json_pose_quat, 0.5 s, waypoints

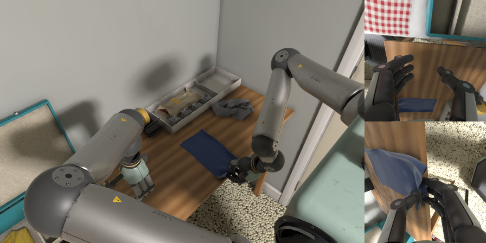R 408 -151 12, 54 1 -84, -84 -2 -54, 0, tips 0 -7 145, 23 1 145, 0 10 149, -23 0 145. L 560 194 134, 7 0 -100, 100 2 7, 49, tips 0 34 145, 23 -33 147, 0 -32 147, -23 -33 147. Base. Camera 96 406 886, 53 -49 -69, -70 -72 -3
{"right": {"position": [0.408, -0.151, 0.012], "rotation": [0.200, -0.684, 0.673, -0.199], "gripper": 0.000, "thumb": [0.000, -0.007, 0.145], "index": [0.023, 0.001, 0.145], "middle": [0.000, 0.010, 0.149], "ring": [-0.023, 0.000, 0.145]}, "left": {"position": [0.560, 0.194, 0.134], "rotation": [0.026, 0.699, 0.714, 0.027], "gripper": 0.049, "thumb": [0.000, 0.034, 0.145], "index": [0.023, -0.033, 0.147], "middle": [0.000, -0.032, 0.147], "ring": [-0.023, -0.033, 0.147]}, "base": [0.000, 0.000, 0.000]}

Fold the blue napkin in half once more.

{"right": {"position": [0.410, -0.151, 0.033], "rotation": [0.182, -0.683, 0.683, -0.183], "thumb": [0.000, -0.001, 0.142], "index": [0.023, 0.002, 0.145], "middle": [0.000, 0.000, 0.145], "ring": [-0.023, 0.001, 0.145]}, "left": {"thumb": [0.000, 0.035, 0.145], "middle": [0.000, -0.033, 0.147]}}
